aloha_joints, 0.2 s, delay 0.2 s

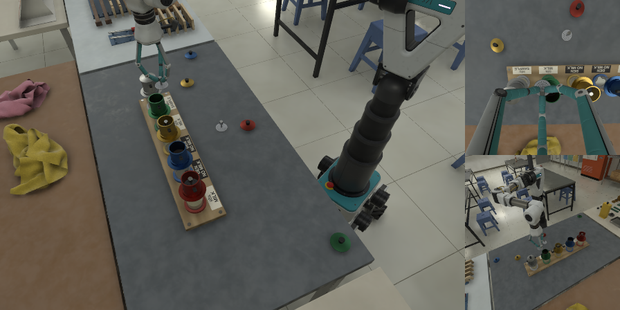R joints 111 68 -112 81 97 -88 -24, 558 -582 212, 0 0 -100, 81 59 0, 10, tips 0 -12 199, 10 5 199, -10 5 198. Torso joints 401. Base. Camera 998 184 860, -44 -44 -78, -69 73 -2
[1.935, 1.193, -1.957, 1.421, 1.699, -1.533, -0.427, 0.06, 0.000, -0.012, 0.199, 0.010, 0.005, 0.199, -0.010, 0.005, 0.198, 0.401, 0.000, 0.000, 0.000]

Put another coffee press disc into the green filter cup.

[1.871, 1.076, -1.934, 1.274, 1.722, -1.501, -0.458, 0.00, 0.000, -0.009, 0.197, 0.006, 0.003, 0.197, -0.006, 0.003, 0.197, 0.401, 0.000, 0.000, 0.000]
